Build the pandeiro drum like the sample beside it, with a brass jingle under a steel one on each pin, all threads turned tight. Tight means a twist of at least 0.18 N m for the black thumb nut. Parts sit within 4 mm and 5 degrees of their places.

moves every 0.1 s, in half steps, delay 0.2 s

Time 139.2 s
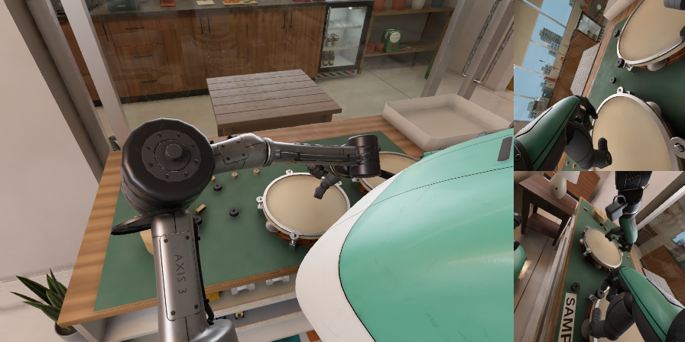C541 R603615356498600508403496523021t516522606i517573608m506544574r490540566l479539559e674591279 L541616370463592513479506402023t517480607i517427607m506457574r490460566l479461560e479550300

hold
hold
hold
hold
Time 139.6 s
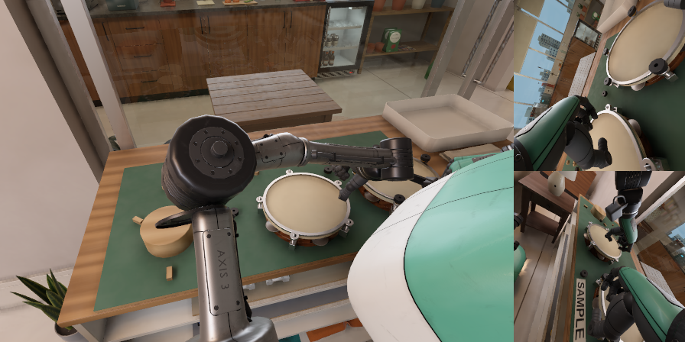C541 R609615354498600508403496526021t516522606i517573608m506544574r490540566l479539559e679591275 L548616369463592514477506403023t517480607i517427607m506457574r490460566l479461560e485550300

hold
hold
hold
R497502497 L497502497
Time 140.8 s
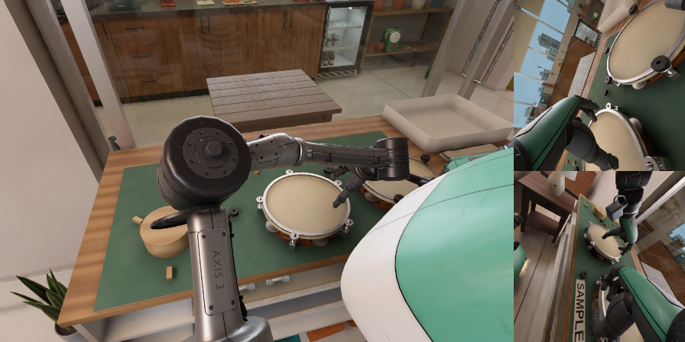C541 R609616354498600508403496526021t516522606i517573608m506544574r490540566l479539559e679591275 L548616369463592514477506403095t517510624i522395625m506405626r490460566l479461560e484550300

hold
Rt500499501i500500501 Lm500499500
Rt501497505i500504507m500500506
Rt501488514i501515515m499503523
Rt500477517i503526516m499525544
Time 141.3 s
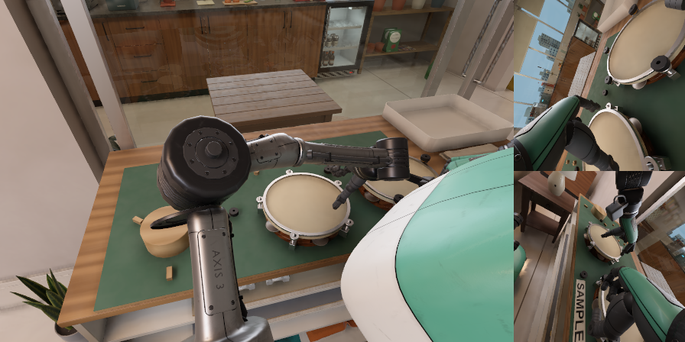C541 R609616354498600508403496526022t517521607i517573608m506544574r490540566l479539559e679591275 L548616369463592514477506403096t515512623i524398625m506394626r490460566l479461560e484550300

Rt499471511i504524509m500557543
Rt500479503i506516501m501559526
Rt498490500i505507499m501536507
Rt498496499m501515500
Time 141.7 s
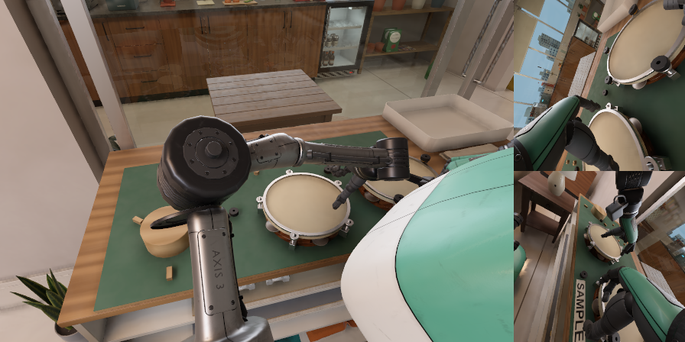C541 R609616354498600508403496526081t517495624i520601625m505580624r490540566l479539559e679591275 L548616369463592514477506403096t515512623i524398625m506394626r490460566l479461560e484550300

hold
hold
Rt500499500
hold
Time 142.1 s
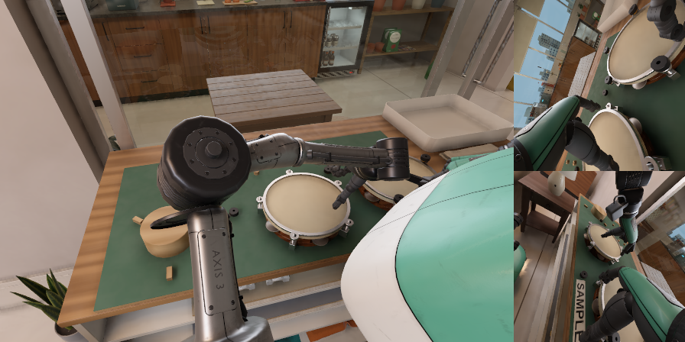C541 R609616354498600508403496526096t515489623i524606624m506606626r490540566l479539559e679591275 L548616369463592514477506403096t515512623i524398625m506394626r490460566l479461560e484550300

hold
hold
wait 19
R485494513500502500500t500502501i500495501m500497500 L476494503t500493502i500501500m500503500
R467490532500506500500t500508501i500489501m500492499 L450488510500500497500t500487502i500506500m500509500
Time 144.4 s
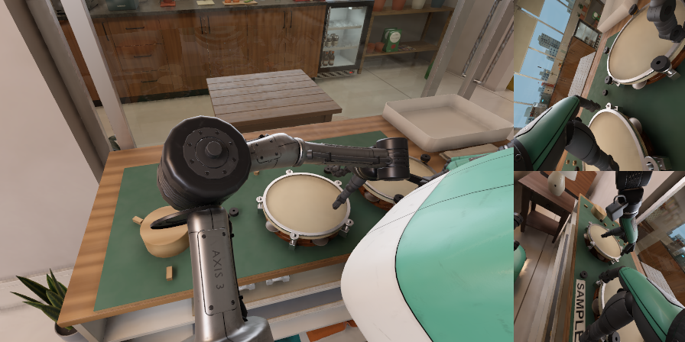C541 R609616354498600508403496526096t515488623i524606624m506606626r490540566l479539559e679591275 L548616369463592514477506403096t515512623i524398625m506394626r490460566l479461560e484550300

R445490552497516500500t500512502i500486501m500489500 L417488521496500490500t500484501i500509500m500512500
R431494564497528500500t500514501i500488500m500488500 L397494525494500484500m500511500e410534486
R421496573497532500500i500489500m500487500 L384498529493500483500t500492499i500508499m500512500e408540480
R418498576499532501500i500489500m500488500 L384498529494500487500t500490500i500510500m500512500e418544480
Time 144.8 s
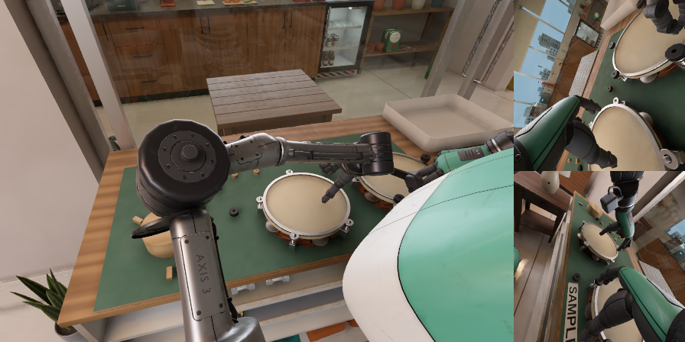C541 R601614362499600507406497533084t515496625i524593626m506597625r490540566l479539559e676588288 L536614372467594513477506403078t515498625i523406626m506404626r490460566l479461560e470551296

R419500577499530501500t500503498i500488500m500488500 L384500529494500487500t500486500i500510500m500512500e429546480
R420500579500528500500t500508499i500488500m500488500 L386500529494500487500t500487500i500511500m500512500e439544479
R417500579500526500500t500511500i500495500m500489500 L385500527495500486500t500491500i500511500m500511500
R417500579500526500500t500512500i500495500m500495500 L385500527495500488500t500498500i500505500m500505500
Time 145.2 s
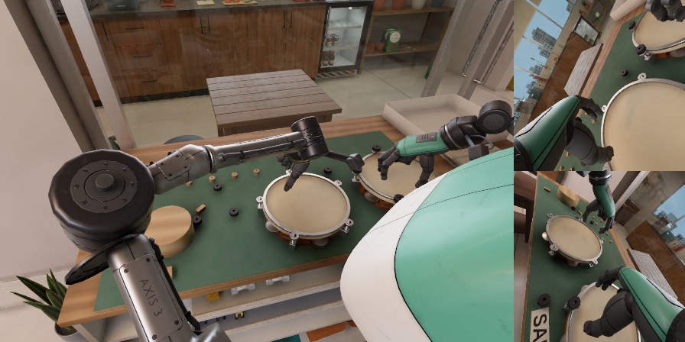C541 R585614378500600504415498552060t515506624i524579626m506582625r490540566l479539559e666584306 L513614378477597509477504403053t515485625i523417626m506418626r490460566l479461560e453557288

R417502579499528501500t500502500i500498500m500499500e397478595 L384500529495500488500t500498500i500505500m500504500
R420506576499530501500t500503499i500495499m500498499 L386502529494500487500t500497499i500503499m500503499r500500499l500500499
R426512571500532500500t500501500i500499500m500498500 L391510528494500484500t500499500i500502500m500502500r499500500l501500500
R434526564500532500500t500505500 L397522522494500484500t500497499i500503499m500502499r500500499
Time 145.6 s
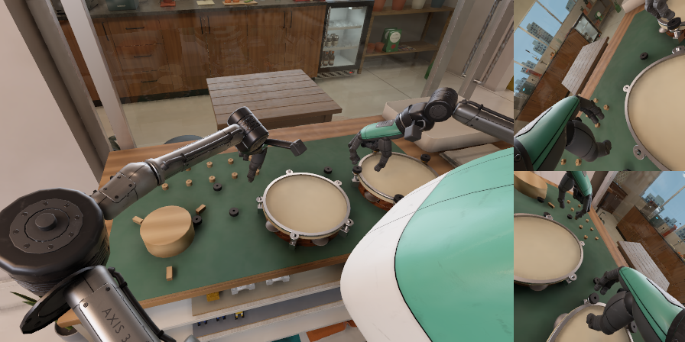C541 R569614394500600502426499567043t515515624i524573626m506575625r490540566l479539559e651579322 L490614384486599505477502403038t515479624i523426626m506426626r490460566l479461560e443564282

R446536553500528500500t500505500 L414532520497500487500t500501500i501500500m501500500r500500501
R461544537500522500500i500499500m500498500 L434540513496500490500
R478550520500518500500t501508499i499496499m500495499r500501498l500501498 L461546505498500491500i500499501
R491548508501514501500t500501500i500501500m501500500r500500501l501500500 L479546500498500494500m500499500e516532534
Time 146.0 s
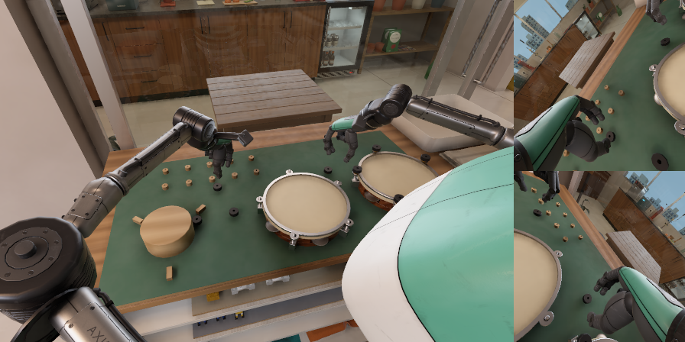C541 R556619407501600500440500580037t515520624i524572626m506573625r490540566l479539559e637579330 L470619389496600501477500403034t515477624i524429625m506428625r490460566l479461560e439572280

R497532500501508501500i500502500m500502500r500500501e465516518 L495532497e522518537
Rl500500501 L500512497500500500500
hold
R502500493500500500500
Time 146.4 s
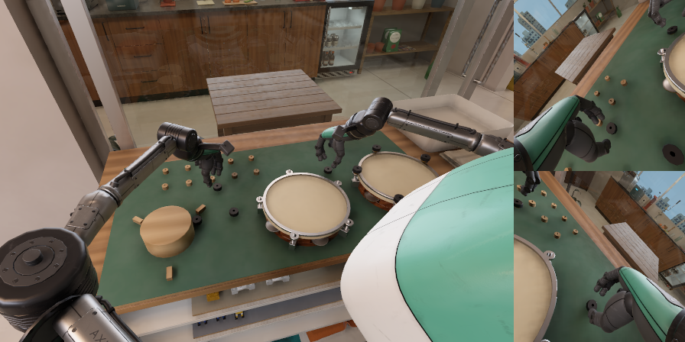C541 R553627410500600500447500585034t515522624i524572625m507572625r490540566l479539559e635580331 L466627390500600500477500403036t515478624i524428626m507428625r490460566l479461560e439575280

R502502496
hold
hold
hold
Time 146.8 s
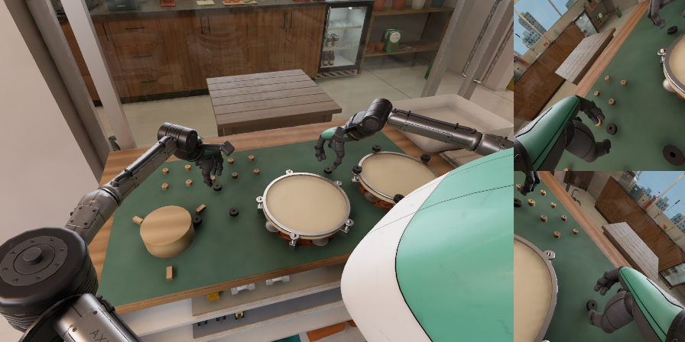C541 R553627410500600500447500585036t515522624i524572625m506573625r490540566l478539559e635580331 L466626390500600500477500403036t515478624i524428626m507427625r490460566l479461560e439575280

hold
hold
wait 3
R506514498 L504514499
R510528502 L507530502
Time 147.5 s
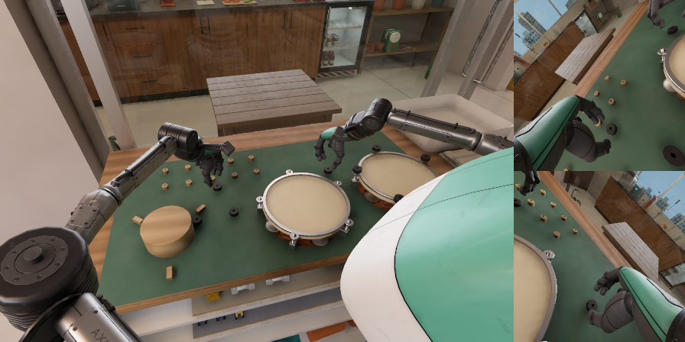C541 R553627410500600500447500585036t515522624i524572625m506573625r490540566l478539559e635580331 L466626390500600500477500403036t515478624i524428626m507427625r490460566l479461560e439575280

R512540505 L508542503
R511538503 L507540502
R508532500 L504532499
R503522497t500502500i500497500m500498500 L502522496t500498500i500505499m500502500
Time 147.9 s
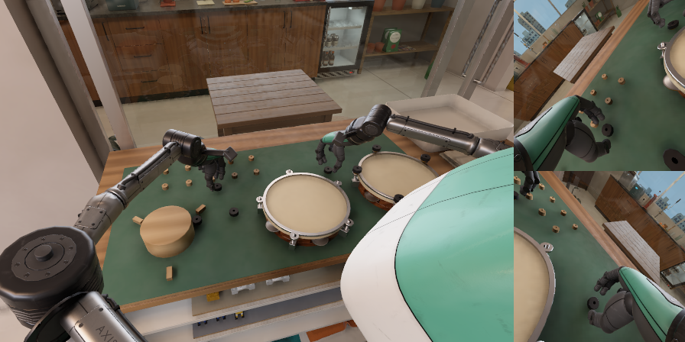C541 R555633411500600500447500585036t515522624i524572625m506573625r490540566l478539559e636583331 L468633392500600500477500403036t515478624i524428626m507427625r490460566l479461560e439577282

R502514496t500505500i500495500m500495500 L500514494t500496500i500507499m500504500
R500508494 Lm500504500
Rt500504500i500495500m500495500 L503502495t500497500i500504500m500504500
Rt500503500i500495500m500495500 Lt500497500i500504500m500504500
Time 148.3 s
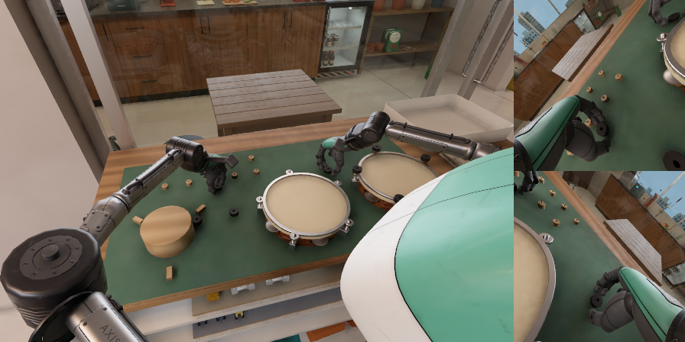C541 R555636411500600500447500585030t515525624i524569625m506570625r490540566l478539559e636585331 L468637392500600500477500403030t515476624i524433625m507430625r490460566l479461560e439578283

Rt500503500i500495500m500495500 Lt500497500i500504500m500504500
R502500496t500503500i500495500m500495500 L500500494t500497500i500504500m500504500
Rt500499500i500494500m500495500 Lt500501500i500499500m500504500
Rt499500500i500498500m500499500 Li500499500m500504500
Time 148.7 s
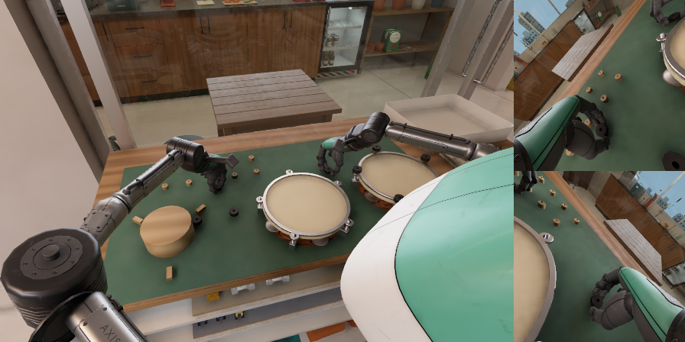C541 R555637411500600500447500585021t515528624i524564626m506564625r490540566l478539559e636585331 L468637392500600500477500403022t515473624i524437625m507435625r490460566l479461560e439578283

Rt500506499i499498499m500498499r500500499 Lm500505500
R502500496t501514497i499497498m500497498r500500497l501500497 L500498494t500497500i500501500m499500500r500500499
R502490496t502517496i499495498m500495498 L500488494t500491498i499504499m500501499r500500498l500499498
R500476494500498500500t502514496i499494498m500494497r500500497 L500472494500502500500r500500497l500500497
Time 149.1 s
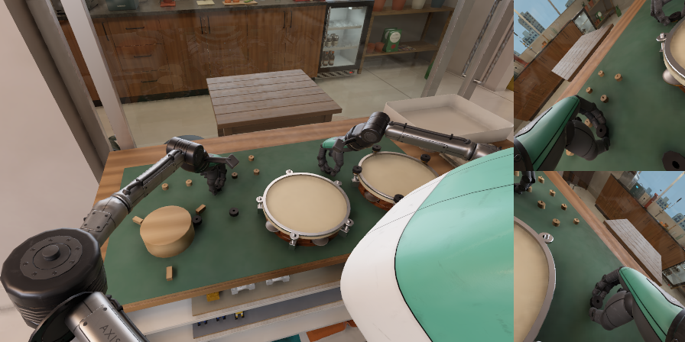C541 R556637411500600500447500585019t515528624i524562625m506562625r490540565l479539559e636585331 L468637392500600500477500403022t515475624i524437625m506439625r490460566l479461560e439578283

R500452494500490500500t501514496i499492498m500492497r500500497l501500498 L502444496500508500500m500503498r500500497
R502434493500482500500r500500497l500500498e465488512 L503424492500514500500i500504499m500504498r500500497l501500497e525488531
R502418485500472500500r500500497l500500498e470484511 L521414473500520500500t501492499m499505498r500500497
R503414468500466500500r500500497l500500498e477484507 L540420451500522500500r500500497l501499498
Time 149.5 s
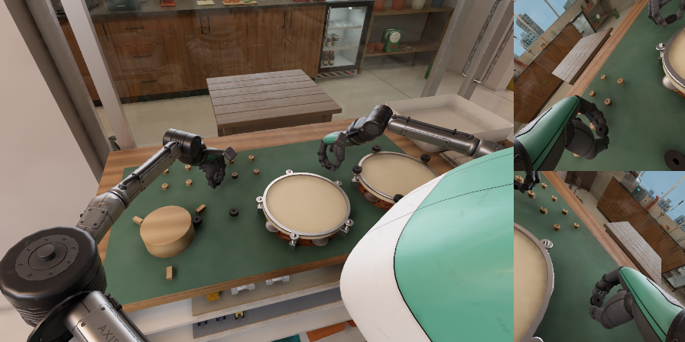C541 R556628411500600500442500581017t516530624i524562625m507562625r490540561l479539555e636582331 L468627392500600500472500404020t515472624i524438625m506438625r490460563l479461557e440576282

R503432441500464500500 L561442430500524500500i499505499r500500497l500500498
R505458418500464500500r500501497l500501498 L571466418500526500500t501490497m500505498l500500498
R504488405499464501500 L579490411499526501500t501488497i499506498m500506498r500499497l500500498
R505502410499466501500 L580496410500526500500t501487496i499507498l500499498
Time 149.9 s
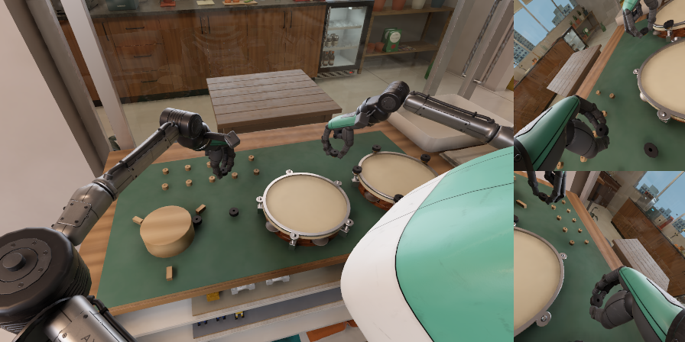C541 R556615401500600501424500565017t515530624i524562625m507562625r491540558l479540553e641579328 L479615380500600501457501410019t515472624i524438625m506438625r490460559l479461554e437572276

R503514428497474500500r499501499l500501499 L582500408499524499500e497502500
R503520449497484500500 L582502408499522499500r499499498l500499499e504500504
R502514472 L580502410497522500500l500499499e505498509
Rr500502499l500501499 L579506411497524500500e504502510
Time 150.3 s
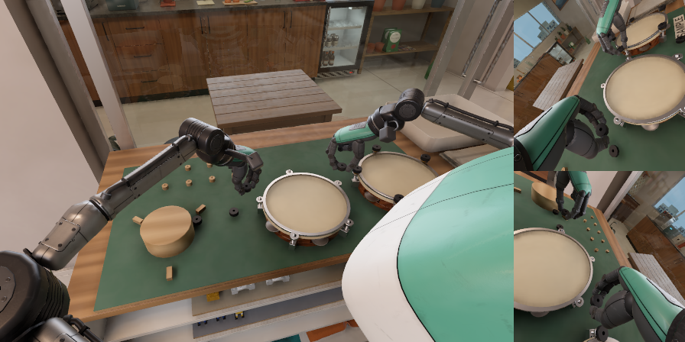C541 R556616388500600500414500551017t515530624i524562625m507562625r490541557l478541552e647581325 L493614365500600501444501417018t515471624i524438625m506438625r490459557l479460552e434572271

R499500496500500500500 L576504417499524499500r500498499l500499499e506498513
L570508422499524499500
L553514437499516499500
L540516454499510499500t500489497i499506498
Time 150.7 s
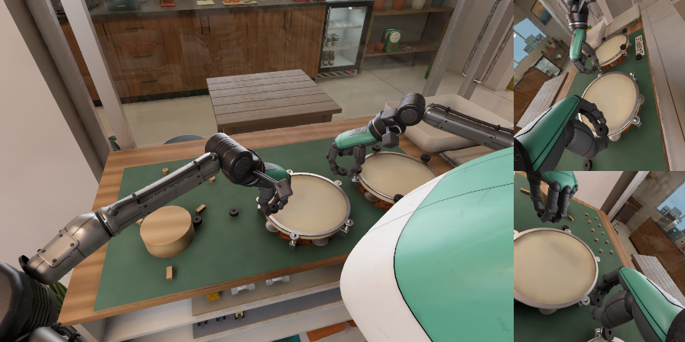C541 R556617386500600500413500549017t515530624i524562625m507562625r490543556l478542551e648582324 L509615349500600501431500428018t515471624i524438625m506438625r490457556l478458551e433571267

L523512474t500491498m500505498
L509506489t500492498i499505498
L502502496m500504498
R502500496 Li499504499
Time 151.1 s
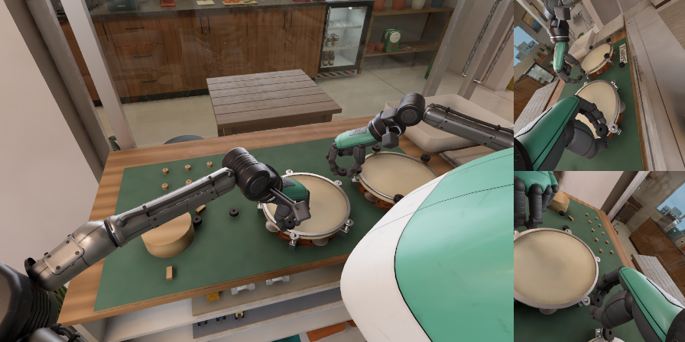C541 R556617386500600500413500549017t515530624i524562625m507562625r490543556l478542551e648582324 L516617341500600500427500432019t514472624i524439625m506438625r490457556l478458551e433571268

Lt501491498m500504499
R499506493 L505504493
R492514488e475504517 L515512487
R491520487 L521518484
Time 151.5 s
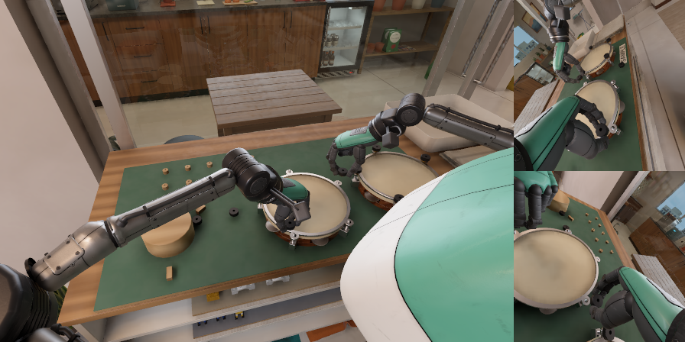C541 R556617386500600500413500549017t515530624i524562625m507562625r490543556l478542551e648582324 L516617341500600500427500432019t515472624i524438625m506438625r490457556l478458551e433572268

R492516488 L516518485
R498514491 L509516489
R498508494t502514496 L503510495
R499506499 L501508499
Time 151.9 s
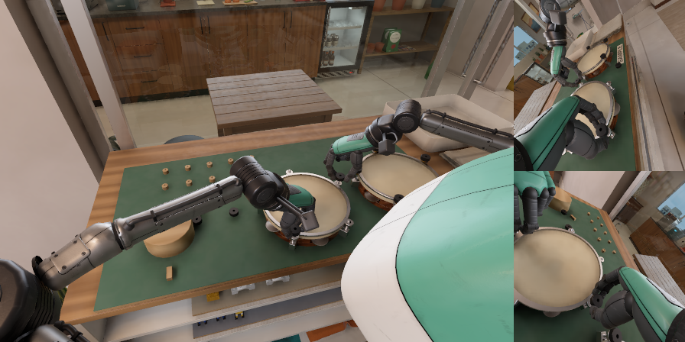C541 R555621384500600500413500549017t515530624i524562625m507562625r490543556l478542551e648582324 L519621339500600500427500432019t515472624i524438625m506438625r490457556l478458551e433572269

R500504500
R503504500 L503506497
R503504497 L503506497t501489497i499506498m500505498
R503502495 L503508495t501487497
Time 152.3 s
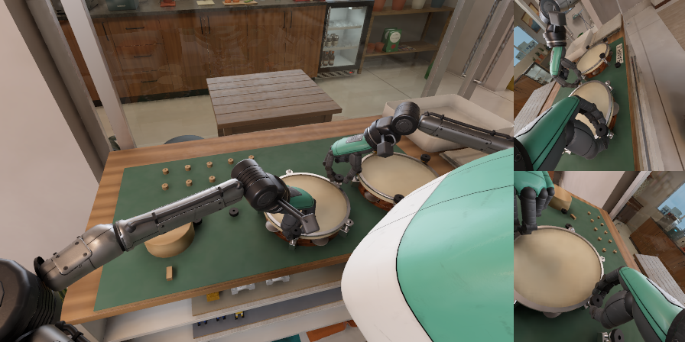C541 R555622385500600500413500549017t516530624i524562626m507562625r490543556l478542551e648583324 L519621339500600500427501432019t515472624i524438625m506439625r490457556l478458551e433572269

R502502493 L500508494t501486496m500505498
R500502494
hold
R500504497 L500508497
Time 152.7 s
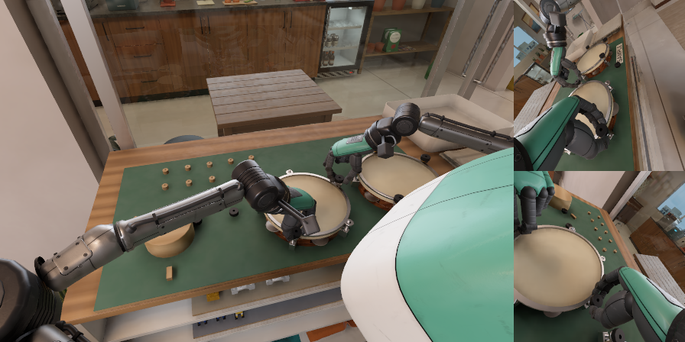C541 R555622384500600500413500549017t516530624i524562626m507562625r490543556l478542551e648583324 L519622339500600501427501432018t515472624i524439625m506439624r490457556l478458551e433572269

hold
hold
L499494499499500501500
L496482501
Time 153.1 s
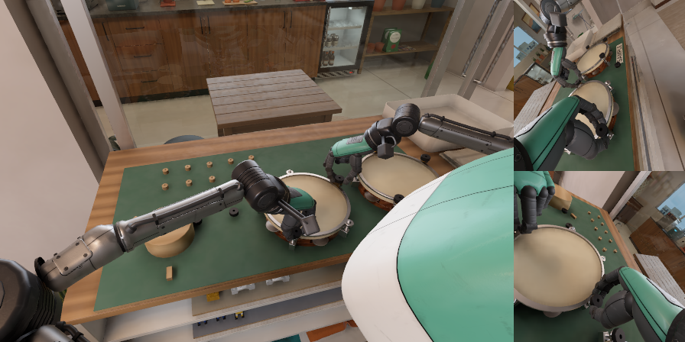C541 R555622384500600500413500549017t516530624i524562626m507562625r490543556l478542551e648583324 L519622339500600501427501432018t515472624i523439625m506439624r490457556l478458551e433572269

L491476505499500501500
L488476508
L493486504
L497494500
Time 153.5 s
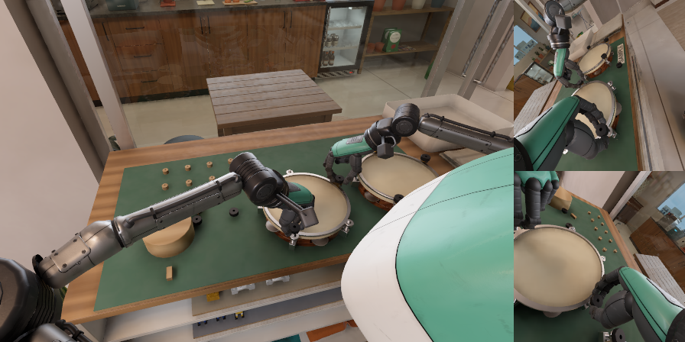C541 R555622385500600500413500549017t516530624i524562625m507562625r490543556l478542551e648583324 L517618341500600500427499432018t515472624i524439625m506439625r490457556l478458551e433571269

hold
hold
hold
L507512493
L513522491
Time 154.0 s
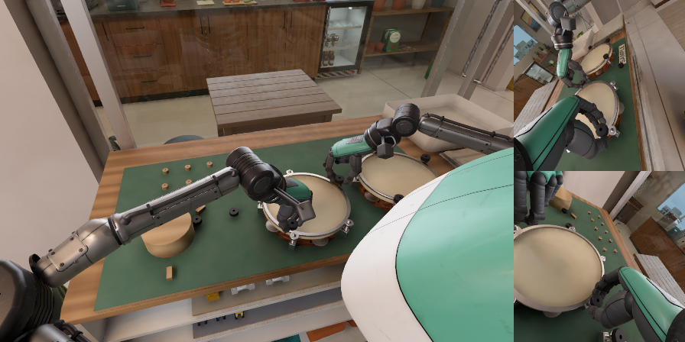C541 R555622385500600500413500549017t516530624i524562625m507562625r490543556l478542551e648583324 L517617341500600500427499432018t515472624i524439625m506439625r490457556l478458551e433571269

L513524491
L507518493e510504523
L502512496e511500522
L499506499e507506520
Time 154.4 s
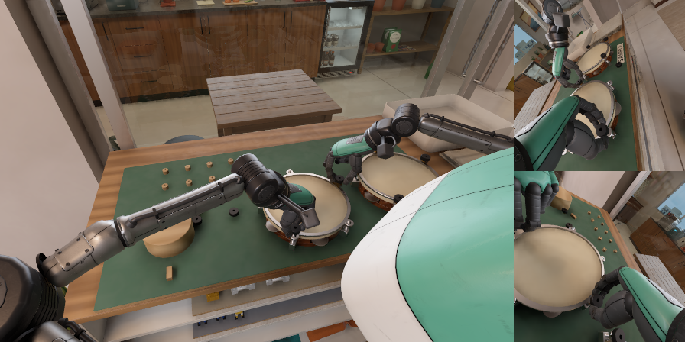C541 R555622385500600500413500549017t516530624i524562625m507562625r490543556l478542551e648583324 L519621340500600499427499432018t515472624i524439625m506439625r490457556l478458551e434572270

L500504500e510506523
L503506500
L504506499
L504504496
